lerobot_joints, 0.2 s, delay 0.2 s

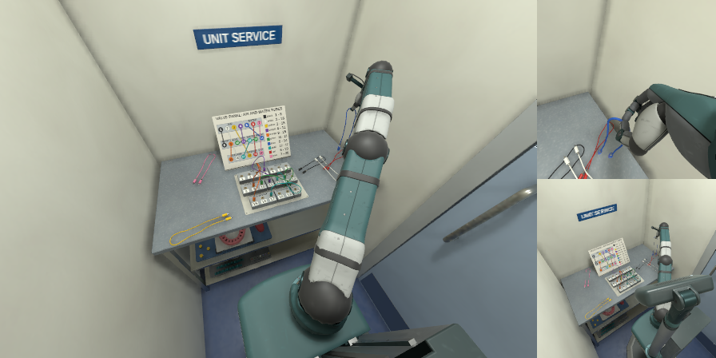R joints 42 49 35 56 28, 649 -486 349, 27 14 -95, 44 -90 0, 0, tips 18 37 106, 20 51 108, 7 45 66. Torso joints 639. Base. Head -19 47. Camera 16 147 740, 65 -22 -73, -32 -95 0
{"j1.pos": 41.7, "j2.pos": 49.0, "j3.pos": 34.6, "j4.pos": 55.9, "j5.pos": 28.1, "grip.pos": 0, "thumb_x.pos": 18.0, "thumb_y.pos": 37.1, "thumb_z.pos": 106.5, "index_x.pos": 19.7, "index_y.pos": 50.9, "index_z.pos": 108.4, "middle_x.pos": 6.6, "middle_y.pos": 44.7, "middle_z.pos": 65.5, "t1.pos": 638.7, "forward.pos": 0.0, "left.pos": 0.0, "turn_left.pos": 0.0, "pan.pos": -18.8, "tilt.pos": 47.0}

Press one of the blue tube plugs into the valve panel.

{"j1.pos": 41.8, "j2.pos": 49.0, "j3.pos": 34.6, "j4.pos": 55.9, "j5.pos": 28.0, "grip.pos": 0, "thumb_x.pos": 17.9, "thumb_y.pos": 40.5, "thumb_z.pos": 105.2, "index_x.pos": 20.2, "index_y.pos": 46.4, "index_z.pos": 105.4, "middle_x.pos": 6.6, "middle_y.pos": 44.7, "middle_z.pos": 65.7, "t1.pos": 638.7, "forward.pos": 0.0, "left.pos": 0.0, "turn_left.pos": 0.0, "pan.pos": -18.7, "tilt.pos": 47.0}
